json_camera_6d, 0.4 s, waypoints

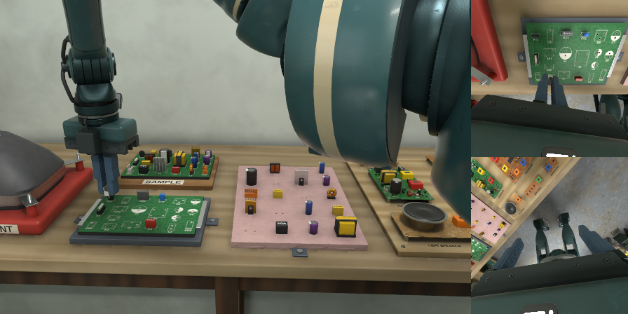R 474 -163 415, 0 93 36, 83 20 -52, 110. L -221 51 696, 1 93 37, 96 10 -25, 8. Base. Camera 372, 0 -93 -36
{"right": {"position": [0.474, -0.163, 0.415], "rotation": [0.555, -0.303, 0.775, 0.832, 0.200, -0.518], "gripper": 0.110}, "left": {"position": [-0.221, 0.051, 0.696], "rotation": [0.271, -0.360, 0.893, 0.962, 0.095, -0.254], "gripper": 0.008}, "base": [0.000, 0.000, 0.000]}

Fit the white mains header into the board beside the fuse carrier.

{"right": {"position": [0.474, -0.163, 0.415], "rotation": [0.555, -0.303, 0.775, 0.832, 0.200, -0.518], "gripper": 0.110}, "left": {"position": [-0.253, 0.095, 0.695], "rotation": [0.050, -0.361, 0.931, 0.999, 0.019, -0.046], "gripper": 0.007}, "base": [0.000, 0.000, 0.000]}
